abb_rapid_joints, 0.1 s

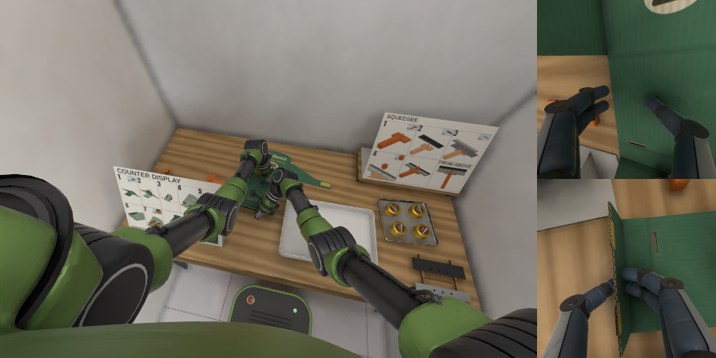R joints -30 29 44 41 -96 21, 481 147 23, 5 44 -90, 100 -10 0, 0, tips 0 -12 143, 12 3 142, -12 5 142. L joints -5 30 50 18 -82 76, 636 190 32, 12 35 -93, -25 -89 -37, 49, tips 0 35 146, 12 -32 147, -12 -32 147. Torso joints 751. Base. Head 12 58. Camera 99 15 922, 52 11 -85, 21 -98 0
T_ROB_R: MoveAbsJ [-29.7,28.8,43.9,40.5,-96.0,21.4], vmax, fine, tool0;
T_ROB_R: g_MoveTo 0.0;
T_ROB_R: Set_thumb [0.0,-12.3,142.5];
T_ROB_R: Set_index [11.5,2.6,141.9];
T_ROB_R: Set_middle [-11.5,4.8,142.2];
T_ROB_L: MoveAbsJ [-4.8,29.7,49.8,18.3,-82.5,75.6], vmax, fine, tool0;
T_ROB_L: g_MoveTo 49.4;
T_ROB_L: Set_thumb [0.0,34.7,145.5];
T_ROB_L: Set_index [11.5,-31.8,146.6];
T_ROB_L: Set_middle [-11.5,-31.7,146.8];
Set_torso [750.6];
Set_base [0.0,0.0,0.0];
Set_head [11.9,57.9];

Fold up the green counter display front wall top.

T_ROB_R: MoveAbsJ [-28.6,26.3,50.1,41.8,-96.6,22.0], vmax, fine, tool0;
T_ROB_R: Set_thumb [0.0,-13.3,142.5];
T_ROB_R: Set_index [11.5,2.6,140.9];
T_ROB_R: Set_middle [-11.5,4.8,141.2];
T_ROB_L: MoveAbsJ [-4.3,29.2,49.5,19.4,-81.3,76.0], vmax, fine, tool0;
T_ROB_L: g_MoveTo 58.3;
T_ROB_L: Set_thumb [0.0,44.0,147.1];
T_ROB_L: Set_index [11.5,-31.9,146.5];
T_ROB_L: Set_middle [-11.5,-31.9,146.8];
